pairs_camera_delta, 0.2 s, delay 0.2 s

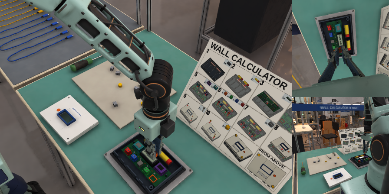R 24 154 790, 0 68 73, 70 -52 48, 11. Base. Camera 790, 0 -68 -73

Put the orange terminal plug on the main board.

position x=+0 y=+56 z=+0 rotation rx=-0.6 ry=+3.5 rz=+3.7 grip=-11 | base forward=+0 left=+0 turn_left=+0.0
